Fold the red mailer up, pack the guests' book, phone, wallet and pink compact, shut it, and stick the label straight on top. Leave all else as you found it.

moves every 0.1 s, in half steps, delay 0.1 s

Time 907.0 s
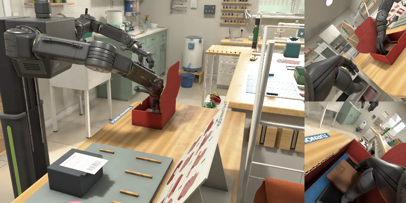C520 R507621553500600500534500594076t513495605i517584606m503583605r489584602l477581589e457542481 L494586627523595481421530554028t512481604i520440605m505440605r492467556l482468550e401533680

R496428499t500499500
R489412502e497438488
R485410504e496436489
R486436502l500502499e495450494
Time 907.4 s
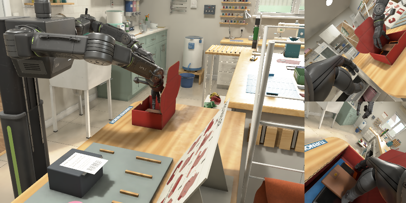C520 R507610553501600500534500594076t512495605i517584606m503584605r489584602l477582589e457535479 L494586627523595481421530554028t512481604i520440605m505440605r492467556l482468550e401533680

Re498480499
R496492499
hold
hold
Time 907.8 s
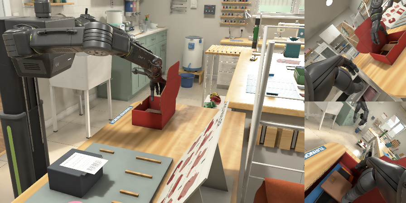C520 R505602554500600500534500594077t513495605i517584606m503584605r489584602l477583588e456529478 L494586627523595481421530554028t512481604i520440605m505440605r492467556l482468550e401533680

R470498453498514499500t500501500i500498500m500499500r501498500l499500500
R442496410498528499500t500503501i500499500l499500500
R425496379498538499500t500510502i500496501m500497500r500499500l500501500e450394433
R420496376498538499500t500501500i500501500m500499500e445398444
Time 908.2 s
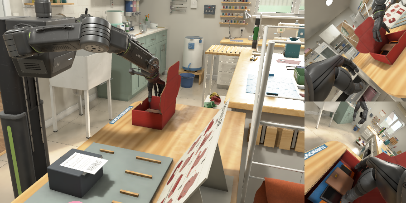C520 R502602547501600499541501591074t513496605i517582606m503583605r490583602l476582589e453523473 L494586627523595481421530554028t512481604i520440605m505440605r492467556l482468550e401532680

R422496377497538500500t500506501i500497501m500498500l500501500e436452412
R425496379498538499500t500512501i500493501m500496500e420528363
R432498374500542497500t500515501i500491501e395584332
R440498363498544496500t500492498i500503498m500502500e378592349
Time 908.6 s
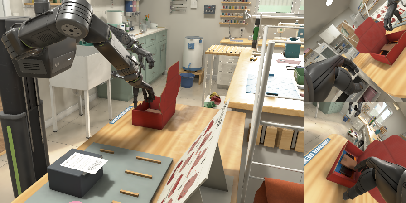C520 R488601525502600498561501579062t513504607i517579607m503580605r489583602l477582589e441513456 L494586627523595481421530554028t512481604i520440605m505440605r492467556l482468550e401533680

R445498357497546498500e363586373
R446498355497546498500
R449498355495546496500
R450498356496546495500e350546443
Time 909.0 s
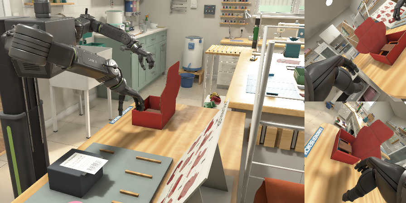C520 R477600497504600496583499556071t512498605i517581605m503582605r489583602l477582589e411530428 L494586627523595481421530554028t512481604i520440605m505440605r492467556l482468550e401533680

R452500357495544494500e349542458
R450500356494544491500e349538475
R450498356491544488500
R450498356490546487500
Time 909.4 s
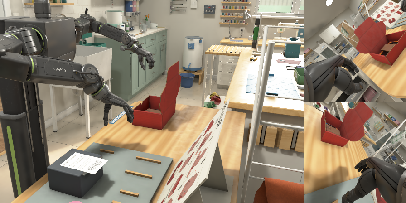C520 R470600474507600493594496535072t513497605i517582605m503582605r489583602l477582589e390536422 L494586627523595481421530554028t512481604i520440605m505440605r492467556l482468550e401533680

R452498354490546487500
R454498354490544487500
R457498353493542490500
R461500351498542493500e423518523
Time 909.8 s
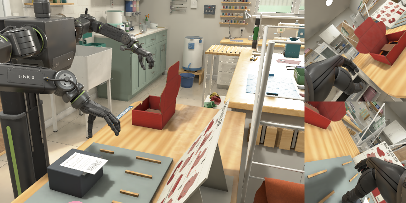C520 R462600448512598486599489508073t513497605i517582605m503582605r489583602l477582589e366541424 L493586627523595481421530554028t512481604i520440605m505440605r492467556l482468550e401533680

R465498349502540497500e443516520
R469498347507540498500
R473498352508538499500
R475498356510536500500
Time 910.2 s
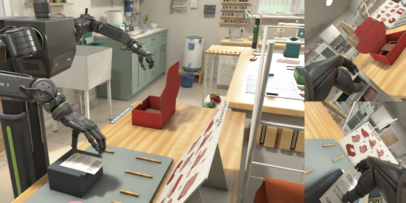C520 R456599422512598484598486483073t513497605i517582605m503582605r489583602l477582589e355544427 L493586627523595481421530554028t512481604i520440605m505440605r492467556l482468550e401533680

R478496376509530502500
R482496400507524500500
R488496436503516500500e507502498
R492498467
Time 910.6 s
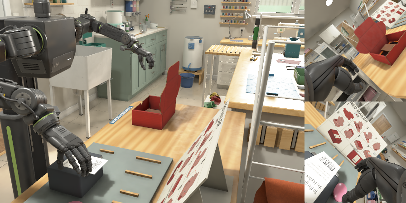C520 R452599399509599489593488464073t513497605i517582605m503582605r489583602l477582589e355542427 L494586627523595481421530554028t512481604i520440605m505440605r492467556l482468550e401533680

hold
R497498498499502502500
hold
hold
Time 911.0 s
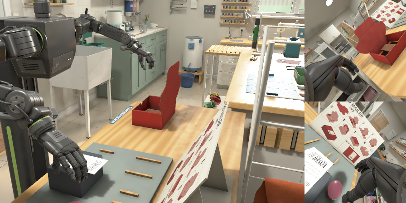C520 R452599395508599489591488461073t513497605i517582605m503582605r489583602l477582589e356543427 L494586627523595482421530554028t512481604i520440605m505440605r492467556l482468550e401533680

R500534497506500505500
R502568494513500510500
R502590494516500512500
R504592495514500511500
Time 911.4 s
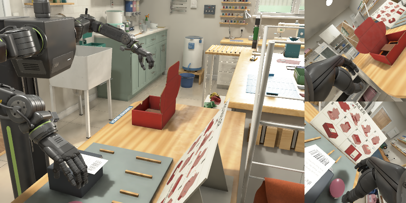C520 R452604395505600492591492460073t513497605i517582605m503582605r489583602l477582589e359542426 L493586627523595481421530554028t512481604i520440605m505440605r492467556l482468550e401533680

R501580496510500507500
R498564499505500504500
R497548500
R497534500
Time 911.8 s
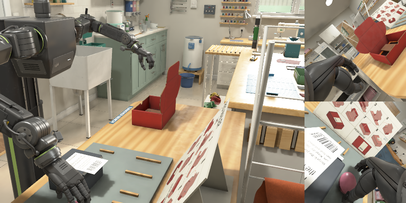C520 R452621394500600500592500460073t513497605i517582605m503582605r489583602l477582589e369541423 L494586627523595482421530554028t512481604i520440605m505440605r492467556l482468550e401533680

R499520502
hold
hold
hold
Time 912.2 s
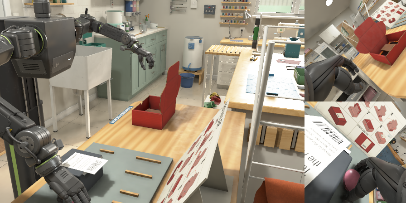C520 R452625394500600500592500460073t513497605i517582605m503582605r489583602l477582589e371541423 L494586627523595482421530554028t512481604i520440605m505440605r492467556l482468550e401533680

Rt500502500i500496500m500497500r500497500l500497501
Rt500508500i500490500m500491500r500491500l500492503
Rt500511500i500488500m500488500r500487500l500491502
Rt500511500i500494500m500489500r500493500l500495500
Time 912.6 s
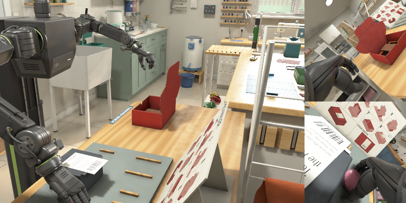C520 R452625394500600500592500460057t513504605i517573605m503574605r489574602l477572592e371541423 L494586627523595482421530554028t512481604i520440605m505440605r492467556l482468550e401533680

Rt500503500i500496500m500495500r500495500l500498499
Rt500502500m501500500r500495500l499498499
Rt500510500i500493500m500498500
Rt501518499i500491500m500496500
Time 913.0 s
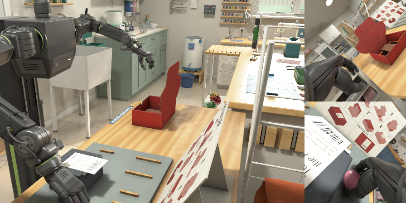C520 R452625394500600500592500460054t513505605i517571605m503572605r489567602l477567593e371541423 L494586627523595482421530554028t512481604i520440605m505440605r492467556l482468550e401533680

Rt501519498i500490499m500495499l500501499
Rt501518498i500488499m500494499r500498500l500499499
Rm500493499
hold
Rr500498500
hold
R497496500
R497482500
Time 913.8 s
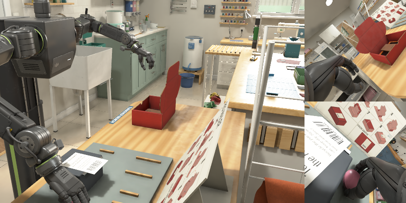C520 R452625394500600500592500460052t513507605i518571605m503571605r489566602l477566591e371541423 L494586627523595482421530554028t512481604i520440605m505440605r492467556l482468550e401533680

R499460502
R500428503501500498500
R504404508503500500500
R524392525511500498500
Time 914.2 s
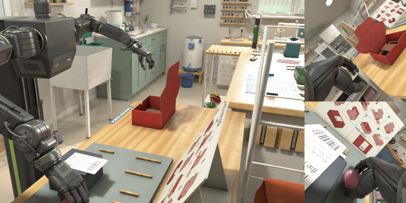C520 R452619394500600500592500460052t513506605i518571605m503571605r489565602l477566591e367540424 L494586627523595482421530554028t512481604i520440605m505440605r492467556l482468550e401533680

R544392545522500497500
R559396561528500496500
R564398568531500495500
R567398567531500495500
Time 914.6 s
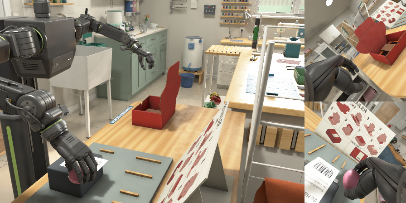C520 R459599401502599510592503460052t513506605i518571605m503571605r489565602l477566591e366540424 L493586627523595482421530554028t512481604i520440605m505440605r492467556l482468550e401533680

R566400569531498495500
R566400569531498495500
R564402568531500495500
R564402568531500495500
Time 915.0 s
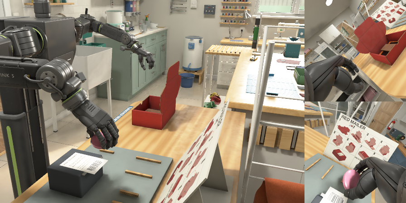C520 R473579416504595531592509461052t513506605i518571605m503571605r489565602l477566591e376536422 L494586627523595482421530554028t512481604i520440605m505440605r492467556l482468550e401533680

R564402568532500494500
R566402569532500494500
R563404572531500495500
R562416584528498496500e564468508
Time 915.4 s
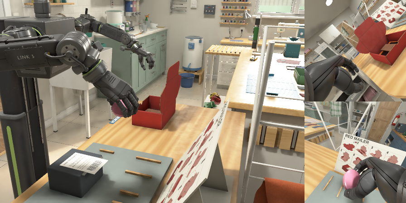C520 R484563427507588547592513463052t513506605i518571605m503571605r489565602l477566591e385533422 L494586627523595482421530554028t512481604i520440605m505440605r492467556l482468550e401533680

R560430597524496498500
R555452611518492499500
R546472622514490498500
R542486628511488498500
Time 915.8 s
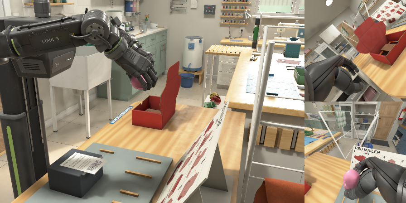C520 R495550444506580560593517468052t513507605i518571605m503571605r489565602l477566591e397528424 L494586627523595482421530554028t512481604i520440605m505440605r492467556l482468550e401533680

R539494631510488500500e560482520
R539498631509488502500e566480525
R538500633507486500500t500519498i499488499m501494499r501498500e570478530
R536500632507486500500
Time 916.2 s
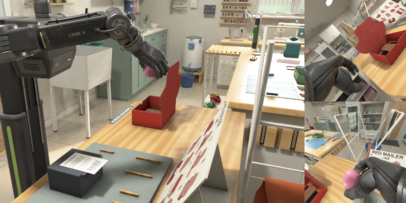C520 R503548468501576565595519476052t513507605i518571605m503571605r489565602l477566591e407525427 L494586627523595482421530554028t512481604i520440605m505440605r492467556l482468550e401533680

R536500632507486500500
R536500632507488500500
R538500633507488500500
R536500632507488500500e582488561
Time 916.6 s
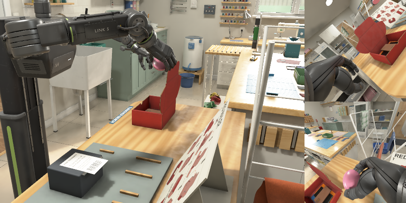C520 R510548492494573568597521485052t513506605i518571605m503571605r490565602l477566591e421522434 L494586627523595482421530554028t512481604i520440605m505440605r492467556l482468550e401533680

R534500632506488502500e577484567
R525500634502486501500e573484572
R513498637497486500500e569480579
R497498638491484498500
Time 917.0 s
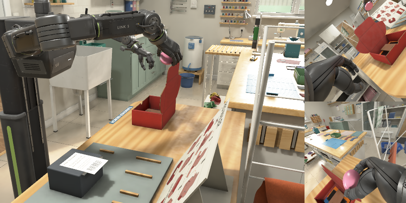C520 R516548517487570570597523494052t513506605i518570605m503571605r490565602l477566591e435520446 L494586627523595482421530554028t512481604i520440605m505440605r492467556l482468550e401533680

R483498637486484499500
R471496636480484500500
R464496635477484498500e542458598
R461500633474484498500e536458606
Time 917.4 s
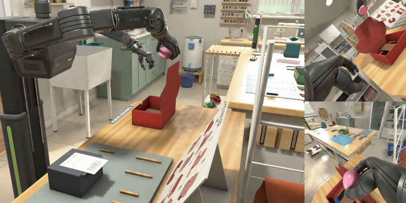C520 R514548542480576562597524502052t513506605i518570605m503571605r490565602l477566591e445515461 L494586627523595482421530554028t512481604i520440605m505440605r492467556l482468550e401533680

R459510629472484497500e529462612
R459544602468488493500e524472602
R461578569463494490500e514478588
R468608523461502486500
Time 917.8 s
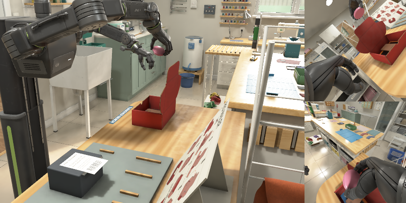C520 R507552565476586545597523507052t513506605i518570605m503571605r490565602l477566591e451508480 L494586627523595481421530554028t512481604i520440605m505440605r492467556l482468550e401533680

R476620489463506483500
R479626467466508482500
R481628461466510482500e515530526
R481626461466510482500e522552524
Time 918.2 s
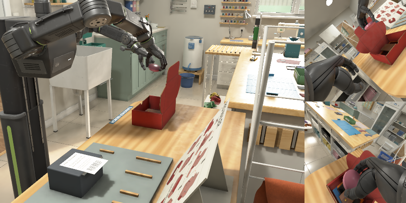C520 R503573566486596524599514501052t513506605i518570605m503571605r490565602l477566591e452506489 L494586627523595481421530554028t512481604i520440605m505440605r492467556l482468550e401533680

R483618465469508482500e527576518
R486598472474508485500e523578510
R487576478481506488500e518566513
R491544486488504493500
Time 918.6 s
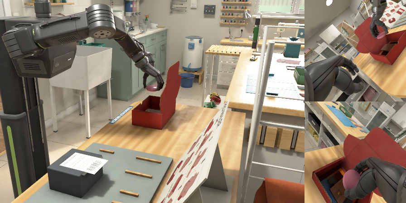C520 R501595559497600505600503494052t513506605i518570605m503571605r490565602l477566591e457518492 L494586627523595481421530554028t512481604i520440605m505440605r492467556l482468550e401533680

hold
hold
R497500498
hold
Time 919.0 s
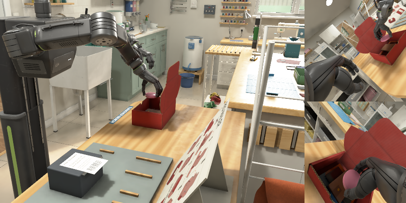C520 R500601557500600500600500492052t513506605i518570605m503571605r490565602l477566591e458522493 L494586627523595481421530554028t512481604i520440605m505440605r492467556l482468550e401533680

R500502497
R510520493
R522540491e506550495
R520558490e508566499
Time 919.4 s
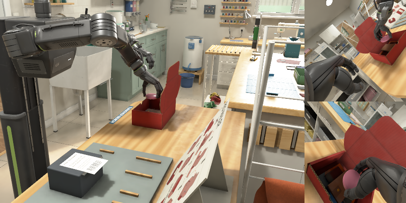C520 R502603557500600500600500492052t513506605i518570605m503571605r490565602l477566591e458523493 L494586627523595481421530554028t512481604i520440605m505440605r492467556l482468550e401533680

R513564492e507574498
R506558495e502570497
R500548497
R497536498
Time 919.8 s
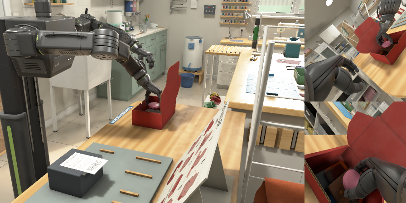C520 R504614556499600500600501492052t513506605i518570605m503571605r490565602l477566591e459535492 L494586627523595481421530554028t512481604i520440605m505440605r492467556l482468550e401532680

R497526498
R498516499
Rt501514499i499491499m500496499
Rt500505500i500497500m500499500r500499500
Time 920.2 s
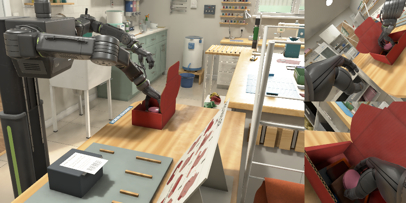C520 R504619556500600500600500492052t513506605i518571605m503571605r490565602l477566591e459541493 L494586627523595481421530554028t512481604i520440605m505440605r492467556l482468550e401533680

Rt500499500i500501500m500501500r500501500
Rt500499500i500501500m500501500r500502500l500502500
Rt500499500i500502500m500502500r500503500l500503500
Rt500498500i500502500m500503500r500503500l500503500
Rt500495500i500506500m500506500r500507500l500507500
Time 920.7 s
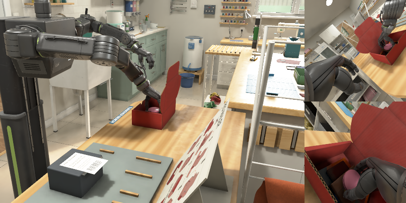C520 R504619556500600500600500492056t513504605i518572605m503573605r490567602l477568591e459541493 L494586627523595481421530554028t512481604i520440605m505440605r492467556l482468550e401533680

Ri500506500r500512500l500511498
Rl500509498
hold
R497496498r500501500
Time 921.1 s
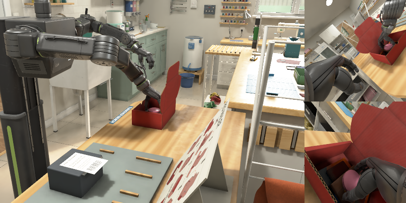C520 R504619556500600500600500492066t513500605i518579605m503578605r490578603l476579590e459541493 L494586627523595481421530554028t512481604i520440605m505440605r492467556l482468550e401533680

R497486498
R497474498
R497456498
R496442499
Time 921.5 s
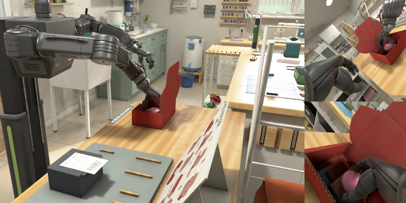C520 R504617556500600500600500492067t513499605i518579605m503579605r490580602l476580590e459539492 L494586627523595481421530554028t512481604i520440605m505440605r492467556l482468550e401533680

R490426503e499454494
R485422504e498450496
R488442503e498464499
Re498484499
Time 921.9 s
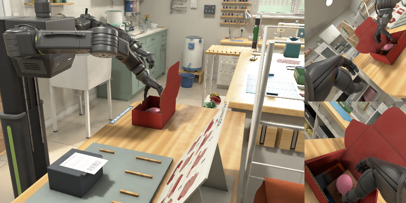C520 R503605556500600500600500492067t513499605i518579605m503579605r490579602l476580590e459532490 L494586627523595481421530554028t512481604i520440605m505440605r492467556l482468550e401532680

R497492498
hold
hold
hold
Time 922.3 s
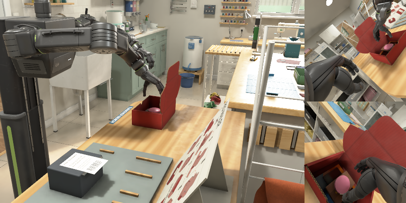C520 R503602556500600500600500492067t513499605i518579605m503579605r490579602l476580590e458529490 L494586627523595481421530554028t512481604i520440605m505440605r492467556l482468550e401533680

hold
hold
R497498498
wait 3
R482498467502488494500t500499500i500502500m500502500r500502500l500501500 L500490463494500488500t500507500i500493500m500493500
R467498433506476489500 L504482428487498478500t500512500i500488500m500488500
R456496412508468486500i500501500e468486382 L501476401480500470500t500516500i500484500m500484500
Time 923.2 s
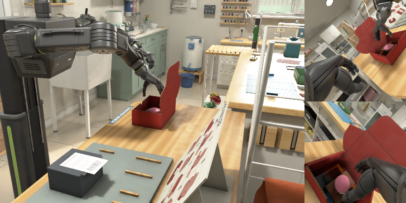C520 R502601555501600500600499493068t513499605i518580605m503579605r490580603l476581589e458529488 L494586626525595481422532554031t512482604i520439605m505439605r492467556l482468550e401533680

R454496411508468486500e462488387 L499474397480500470500t500518500i500485500m500483500
R457496418507470488500e456494392 L500476403480500470500t500517499i500484499m500483500
R459498422505470486500e449500397 L504478408480500470500
R458500419505468486500e437504393 L505478409480500470500i500494500
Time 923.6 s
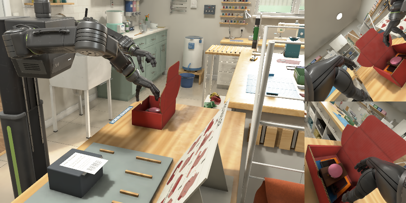C520 R494601538510599507598489515070t513498604i518581605m503580605r490581602l476581589e449527462 L495581606543585469430553547078t512506604i520415605m505415605r492467556l482468550e407540679

R456500415505468486500e426508392 L505476406480500470500
R453498405505466484500e408512389 L505472396478500466500
R446498395504462481500 L506468382474500461500
R442498387504458478500e354530381 L505466366471502456500e664484430
